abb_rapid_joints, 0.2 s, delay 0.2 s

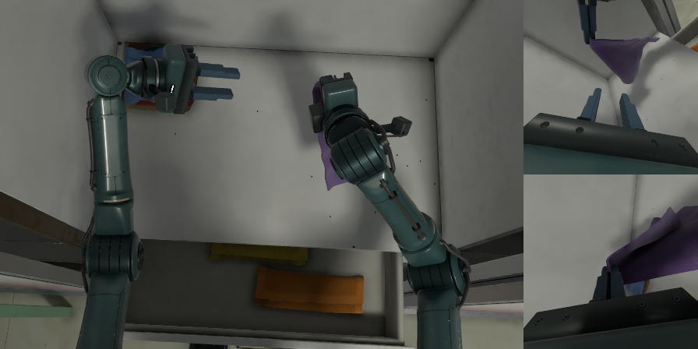R joints 59 13 -35 100 20 -94 115, 614 -87 1144, 79 12 -60, -58 -20 -79, 3. L joints 58 5 -1 62 69 -95 -125, 628 82 1103, 17 -90 -40, -48 28 -83, 34. Torso joints 426. Base. Camera 237 15 1916, 27 0 -96, 5 -100 1
T_ROB_R: MoveAbsJ [59.5,12.5,-34.6,100.1,20.2,-94.3,115.0], vmax, fine, tool0;
T_ROB_R: g_MoveTo 3.0;
T_ROB_L: MoveAbsJ [58.0,5.3,-0.7,61.7,69.2,-94.7,-124.6], vmax, fine, tool0;
T_ROB_L: g_MoveTo 34.1;
Set_torso [426.0];
Set_base [0.0,0.0,0.0];

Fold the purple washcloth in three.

T_ROB_R: MoveAbsJ [63.4,13.0,-38.1,98.1,21.9,-96.2,106.9], vmax, fine, tool0;
T_ROB_R: g_MoveTo 2.8;
T_ROB_L: MoveAbsJ [49.8,4.1,6.6,66.9,71.8,-96.2,-113.7], vmax, fine, tool0;
T_ROB_L: g_MoveTo 38.1;
Set_base [-0.2,0.0,0.0];
